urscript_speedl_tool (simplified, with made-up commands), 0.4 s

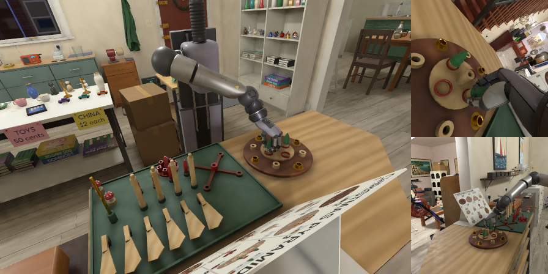R 206 428 572, 0 100 -1, 73 0 -68, 18, tips 13 20 105, 18 51 106, 3 50 106, -11 44 102. Base. Camera 485, -4 54 84, 100 7 0

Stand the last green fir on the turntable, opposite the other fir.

speedl(in_tool([0.000, 0.000, 0.016, 0.01, 0.01, 0.00]), a=5)
rq_move(244)
set_thumb([0.000, 0.000, 0.000])
set_index([0.000, 0.000, 0.000])
set_middle([0.000, 0.000, 0.000])
set_ring([0.000, 0.000, 0.000])
set_base([0.000, 0.000, 0.000])
